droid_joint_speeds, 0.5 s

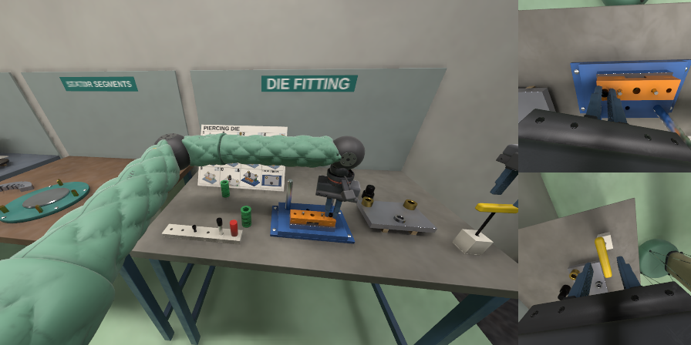R joints 110 83 -91 113 -80 106 -61, 602 -562 201, 0 0 -100, -100 -5 0, 44. L joints 93 16 -86 111 93 -92 83, 602 -149 87, 1 -2 -100, 21 98 -2, 12. Torso joints 535. Base. Camera 150 9 471, 86 14 -49, 16 -99 -1

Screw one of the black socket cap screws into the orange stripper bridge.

[-0.01, 0.00, 0.02, 0.00, 0.00, 0.01, 0.00, 0.60, -0.05, 0.00, 0.05, 0.00, -0.03, -0.04, -2.09, 1.00, -0.002, 0.000, 0.000, 0.000]
